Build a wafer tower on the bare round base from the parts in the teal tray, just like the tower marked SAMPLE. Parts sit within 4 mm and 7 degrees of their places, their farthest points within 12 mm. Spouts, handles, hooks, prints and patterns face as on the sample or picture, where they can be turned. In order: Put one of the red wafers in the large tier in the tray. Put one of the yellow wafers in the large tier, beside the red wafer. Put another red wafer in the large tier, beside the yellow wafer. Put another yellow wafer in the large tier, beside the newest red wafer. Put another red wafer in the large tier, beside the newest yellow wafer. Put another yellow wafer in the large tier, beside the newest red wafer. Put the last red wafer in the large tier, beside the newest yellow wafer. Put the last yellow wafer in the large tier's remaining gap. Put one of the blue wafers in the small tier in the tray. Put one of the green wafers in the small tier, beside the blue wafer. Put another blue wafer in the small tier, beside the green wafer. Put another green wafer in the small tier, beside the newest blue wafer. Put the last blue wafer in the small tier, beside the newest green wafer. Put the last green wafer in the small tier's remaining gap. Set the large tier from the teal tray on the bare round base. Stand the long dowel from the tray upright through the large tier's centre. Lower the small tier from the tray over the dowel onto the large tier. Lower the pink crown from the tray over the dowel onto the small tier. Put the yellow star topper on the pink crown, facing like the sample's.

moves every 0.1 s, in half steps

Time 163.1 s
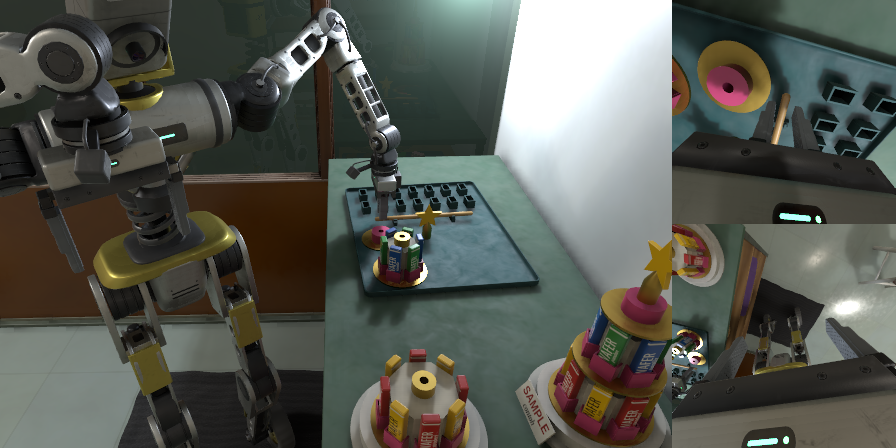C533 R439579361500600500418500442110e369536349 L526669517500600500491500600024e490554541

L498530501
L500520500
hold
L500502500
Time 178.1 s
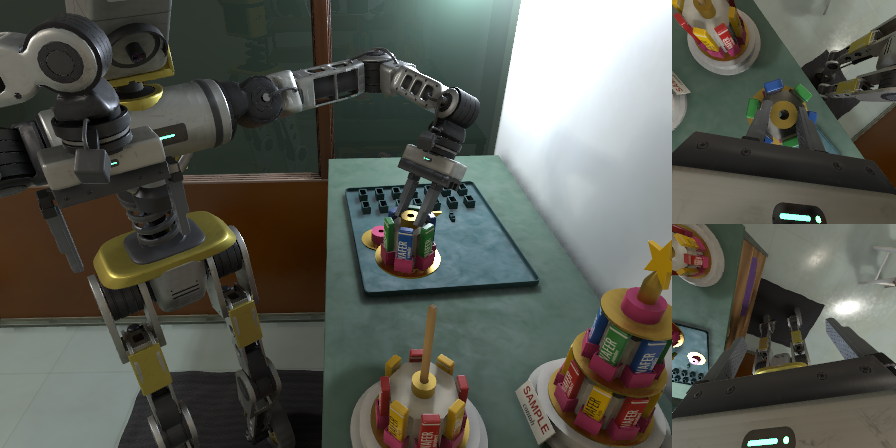C533 R439579361500600500418500442110e369537349 L530616431461585464432499573034e521576516

L500436413498486501500e536594406
L494434412499488498500
L494436412499488498500
L495436414498488501500
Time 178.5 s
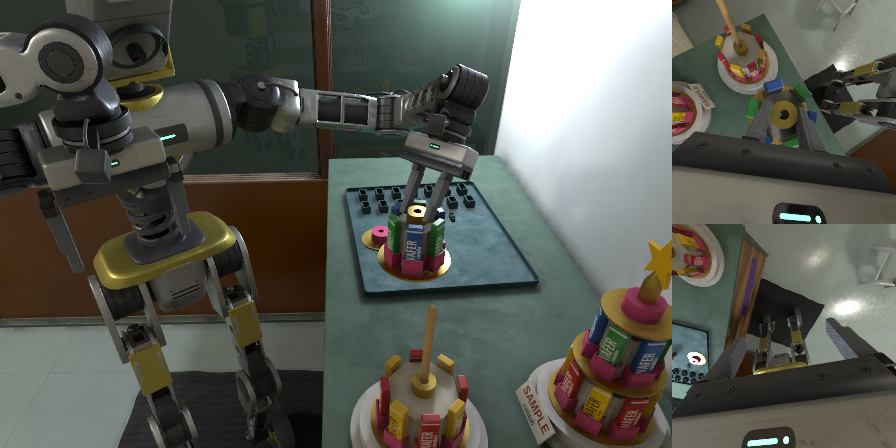C533 R439579361500600500418500442110e369537349 L530602412466585461425500566034e528591493

L495436414498488501500e515486401
L495434414499488498500e511466408
L497436413499488498500e505456417
L497440413498488501500e500448421
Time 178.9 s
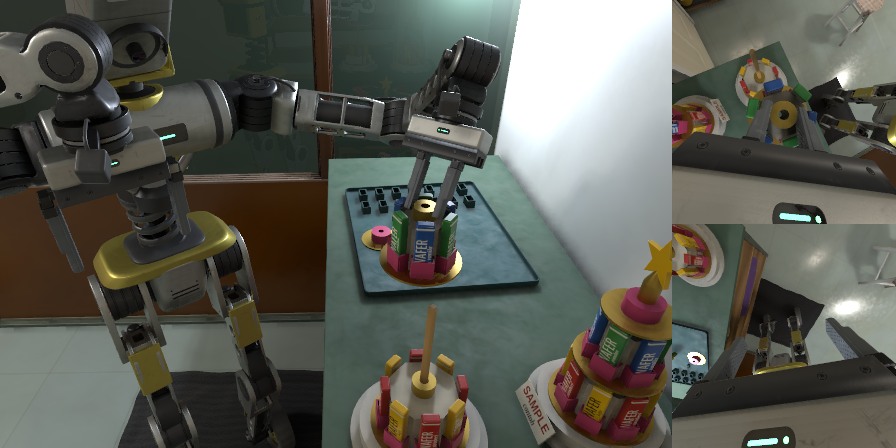C533 R439579361500600500418500442110e369536349 L529588393469585458419500559034e531584472

L497448408498488501500
L498458403497488499500
L497470406497488499500
L497482416497490499500
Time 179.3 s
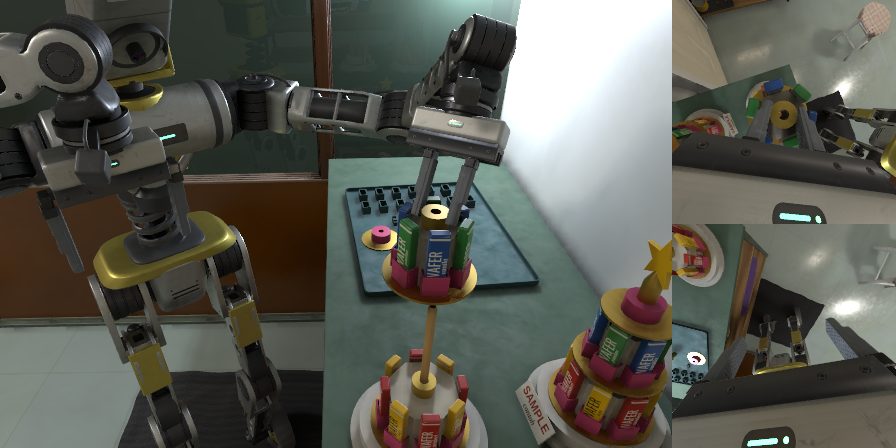C533 R439579361500600500418500442110e369537349 L528579372473585455414500551034e528575453

L498496436
L499510462
L502518484
L502514496500500500500
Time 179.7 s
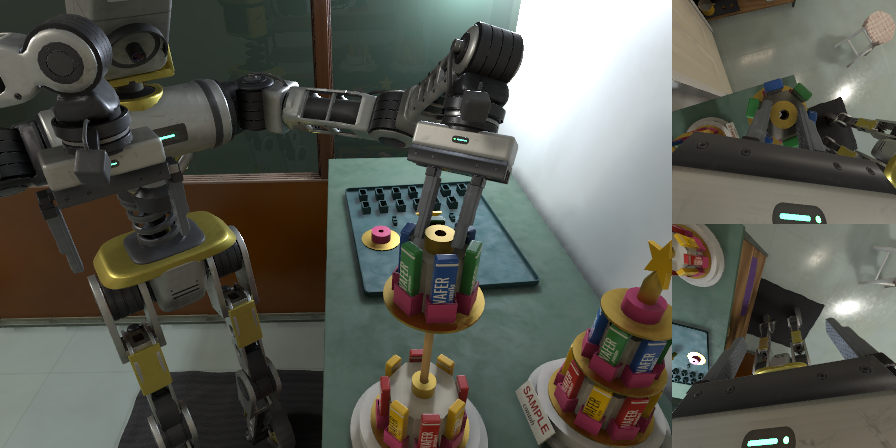C533 R439579361500600500418500442110e369537349 L528580362474585454413500549034e525573446

L500508500
hold
hold
hold
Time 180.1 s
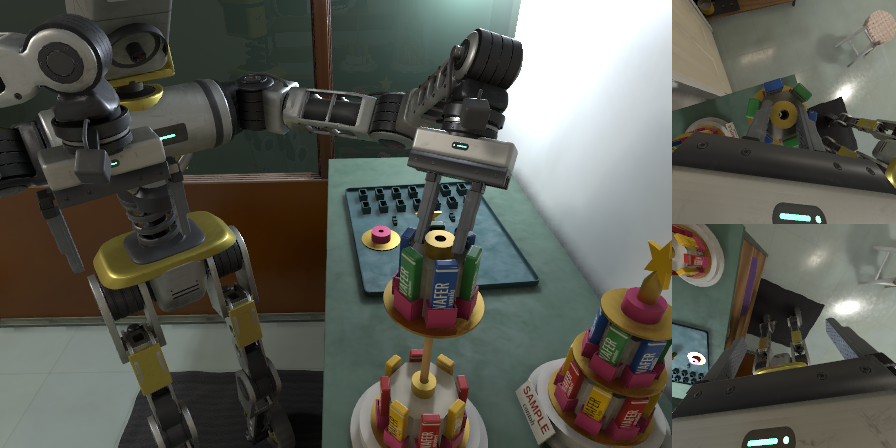C533 R439579361500600500418500442110e369537349 L528581362474585454413500549034e525574446

L501502502
L502508499
L502514499
L500516500
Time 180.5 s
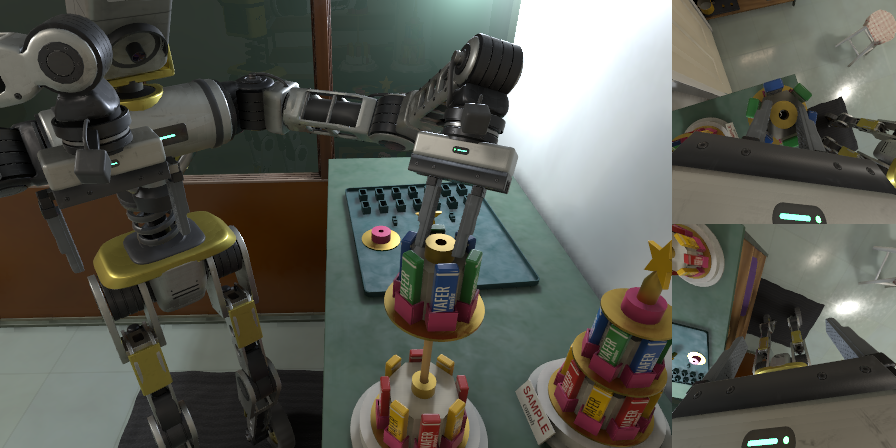C533 R439579361500600500418500442110e369537349 L528583362474585454413500549034e525575446

L498514501
L500508500
L500504500
hold
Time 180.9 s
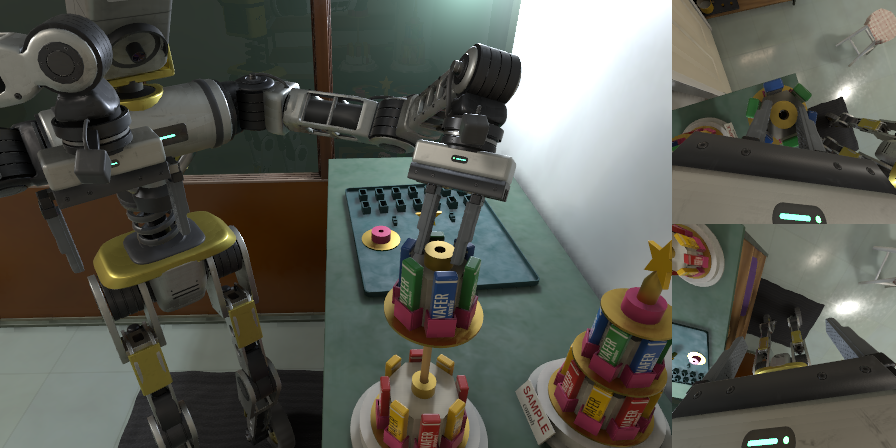C533 R439579361500600500418500442110e369537349 L528585362474585454413500549034e525576447

hold
hold
L501512502
L501528502
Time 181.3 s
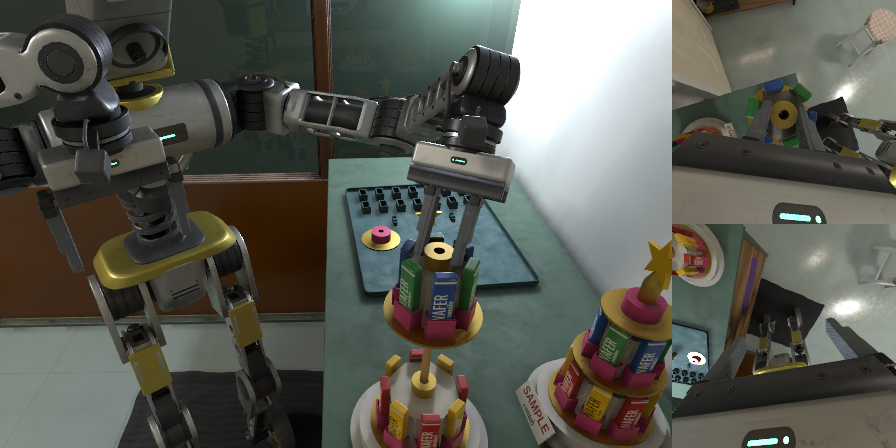C533 R439579361500600500418500442110e369537349 L528586362474585454413500549034e525577447

L500552500
L500570500
L500578500
L500578500
